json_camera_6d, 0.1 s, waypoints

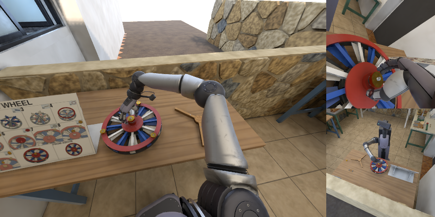R -162 50 551, 0 70 72, -71 51 -49, 48, tips 12 9 104, 20 70 106, 6 70 106, -8 34 55. Base. Head -26 46. Camera 541, 0 -70 -72
{"arm": {"position": [-0.162, 0.050, 0.551], "rotation": [0.706, 0.508, -0.494, -0.708, 0.507, -0.491], "gripper": 0.048, "thumb": [0.012, 0.009, 0.104], "index": [0.020, 0.070, 0.106], "middle": [0.006, 0.070, 0.106], "ring": [-0.008, 0.034, 0.055]}, "base": [0.000, 0.000, 0.000], "head": [-0.448, 0.798]}

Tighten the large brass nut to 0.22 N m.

{"arm": {"position": [-0.163, 0.050, 0.549], "rotation": [0.928, 0.266, -0.260, -0.372, 0.666, -0.646], "gripper": 0.049, "thumb": [0.012, 0.008, 0.104], "index": [0.020, 0.070, 0.106], "middle": [0.006, 0.070, 0.106], "ring": [-0.008, 0.034, 0.056]}, "base": [0.000, 0.000, 0.000], "head": [-0.447, 0.798]}
